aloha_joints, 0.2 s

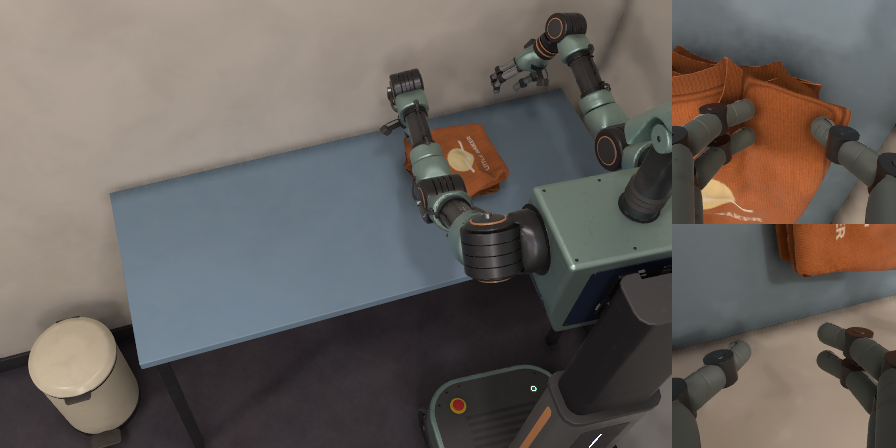R joints 53 -8 55 15 -94 -83, 697 -84 188, 19 35 -92, -6 94 34, 49, tips 0 -34 146, 12 33 147, -12 33 147. L joints 46 -3 53 9 -99 -168, 635 169 83, -2 -18 -98, 99 15 -4, 41, tips 0 29 145, 12 -29 146, -12 -29 146. Torso joints 751. Base. Camera -533 661 1616, 53 -13 -84, -23 -97 1
[0.800, -0.050, 0.916, 0.148, -1.723, -2.930, 0.33, 0.000, 0.029, 0.145, 0.012, -0.029, 0.146, -0.012, -0.029, 0.146, 0.930, -0.136, 0.957, 0.256, -1.649, -1.450, 0.39, 0.000, -0.034, 0.146, 0.012, 0.033, 0.147, -0.012, 0.033, 0.147, 0.751, 0.000, 0.000, 0.000]

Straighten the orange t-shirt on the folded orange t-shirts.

[0.809, -0.051, 0.887, 0.149, -1.711, -2.932, 0.18, 0.000, 0.016, 0.142, 0.012, -0.019, 0.144, -0.012, -0.019, 0.144, 0.933, -0.135, 0.951, 0.257, -1.647, -1.450, 0.39, 0.000, -0.034, 0.146, 0.012, 0.033, 0.147, -0.012, 0.033, 0.147, 0.750, 0.000, 0.000, 0.000]
